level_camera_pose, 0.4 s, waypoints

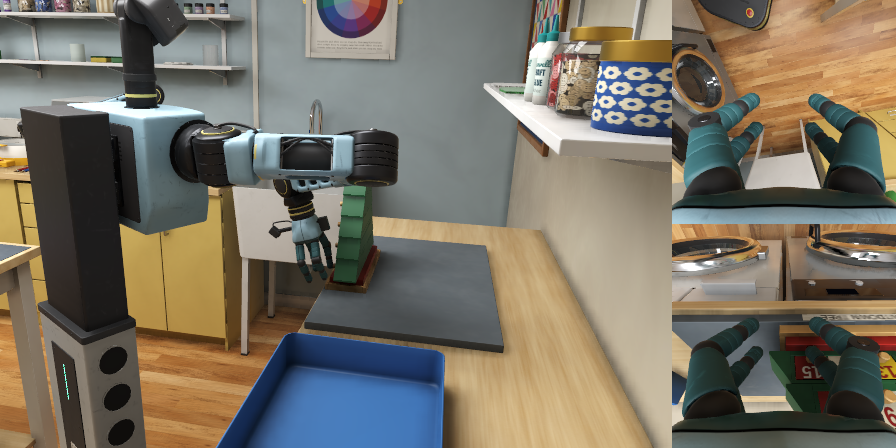R -28 478 1173, 29 96 -6, 20 0 98, 51, tips 18 -33 131, 19 34 131, -19 34 131, -19 -33 131. L -524 336 1569, -1 100 0, -91 0 41, 50, tips 19 33 131, 19 -33 131, -19 -33 131, -19 33 131. Base. Camera 1417, 1 30 95, 100 -2 0
R493620543529596494520500598051t500500500i500500500m500500500r500500500 L369584642499600500409500541050t500500500i500500500m500500500r500500500 B500500500

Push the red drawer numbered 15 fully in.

R488617547533594494517500598090t500480500i500519500m500521500r500480500 L369584642499600500409500541049
